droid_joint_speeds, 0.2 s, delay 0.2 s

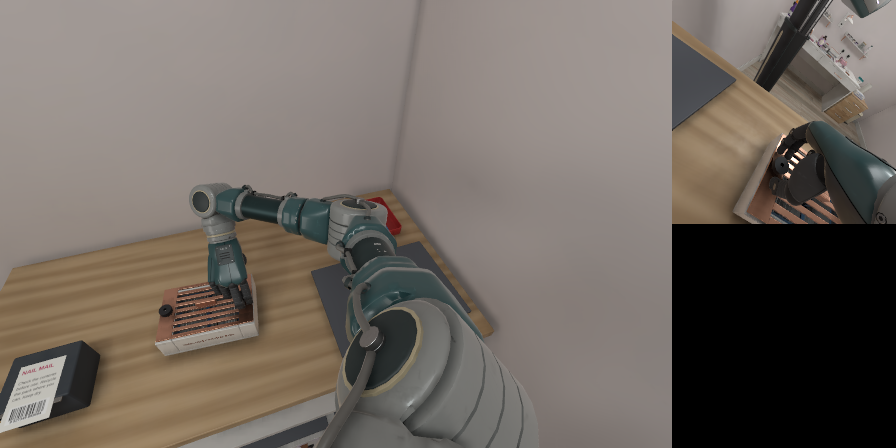R joints 42 53 -44 68 94 -107 -123, 454 -355 83, -1 0 -100, -66 75 0, 34, tips 15 23 124, 24 71 125, 6 71 125, -10 40 66, -22 39 59. Torso joints 746. Base. Head -64 44. Camera 88 -80 691, 31 -65 -69, -90 -43 0

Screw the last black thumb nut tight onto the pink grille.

[-0.04, 0.03, 0.04, 0.04, 0.04, 0.03, 0.07, 0.75, 0.000, 0.015, 0.000, 0.000, -0.016, 0.000, 0.000, -0.015, 0.000, 0.000, 0.000, 0.000, 0.000, 0.000, 0.000, 0.000, 0.000, 0.000, 0.00, 0.00, 0.00]
